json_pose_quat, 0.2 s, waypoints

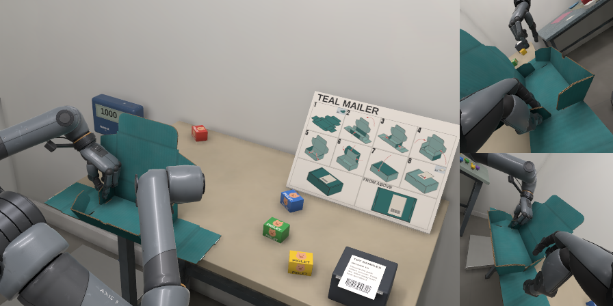R 512 -177 110, 17 17 -97, 66 71 24, 35, tips 17 12 123, 27 81 125, 6 44 75, -13 41 67. L 574 71 36, -4 -6 -100, -15 99 -6, 0, tips 14 -38 122, 24 -49 124, 6 -46 62, -14 -42 56. Base. Camera -275 -765 801, 78 41 -48, 49 -87 5
{"right": {"position": [0.512, -0.177, 0.110], "rotation": [0.047, 0.364, 0.923, 0.113], "gripper": 0.035, "thumb": [0.017, 0.012, 0.123], "index": [0.027, 0.081, 0.125], "middle": [0.006, 0.044, 0.075], "ring": [-0.013, 0.041, 0.067]}, "left": {"position": [0.574, 0.071, 0.036], "rotation": [0.022, 0.073, -0.997, 0.029], "gripper": 0.000, "thumb": [0.014, -0.038, 0.122], "index": [0.024, -0.049, 0.124], "middle": [0.006, -0.046, 0.062], "ring": [-0.014, -0.042, 0.056]}, "base": [0.000, 0.000, 0.000]}

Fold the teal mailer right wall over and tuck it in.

{"right": {"position": [0.496, -0.216, 0.090], "rotation": [0.064, 0.348, 0.918, 0.179]}, "left": {"position": [0.574, 0.071, 0.021], "rotation": [0.041, 0.072, -0.996, 0.025], "thumb": [0.022, -0.072, 0.104], "index": [0.021, -0.014, 0.100], "middle": [0.006, -0.045, 0.063], "ring": [-0.013, -0.043, 0.056]}}
